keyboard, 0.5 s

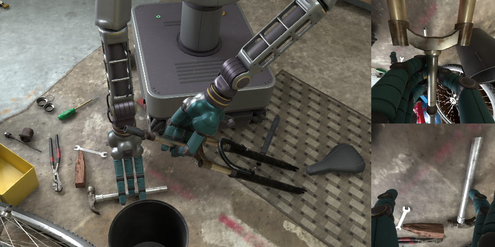R -139 1355 911, 0 100 0, 22 0 -98, 202, tips 0 -119 232, 37 164 207, 0 118 235, -37 164 207. L 44 1113 827, -47 86 -19, 19 -11 -98, 0, tips 0 12 231, 37 -5 233, 0 -11 235, -37 -4 234. Camera 1402, 5 76 65, 100 -7 0

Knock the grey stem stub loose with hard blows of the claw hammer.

R> a3 f3 w13 j1 x3
